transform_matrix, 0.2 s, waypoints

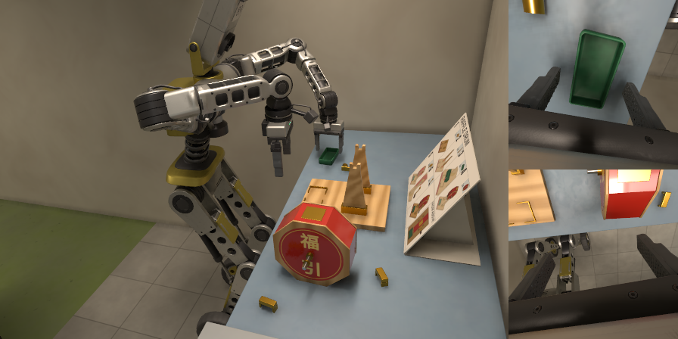R 350 -350 302, 0 0 -100, 0 -100 0, 110. L 423 219 47, 0 0 -100, -98 22 0, 84. Base. Camera 546 -1263 808, -25 83 -49, 97 23 -11
right matrix: 1.000 0.000 0.000 0.350 0.000 -1.000 0.000 -0.350 0.000 0.000 -1.000 0.302; gripper: 0.110
left matrix: -0.217 -0.976 0.000 0.423 -0.976 0.217 -0.001 0.219 0.001 0.000 -1.000 0.047; gripper: 0.084
base: 0.000 0.000 0.000

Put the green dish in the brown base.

left matrix: -0.214 -0.977 0.001 0.422 -0.977 0.214 -0.001 0.219 0.001 -0.001 -1.000 0.028
